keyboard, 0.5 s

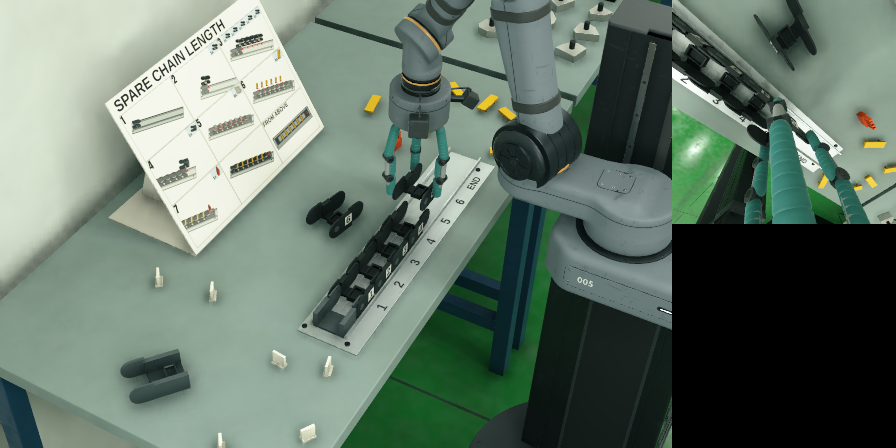R 133 1198 1444, -1 100 0, -83 -1 56, 75. Base. Camera 1272, 0 67 74, 100 0 0

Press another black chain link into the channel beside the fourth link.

> d3 f1 w1 q1 x9
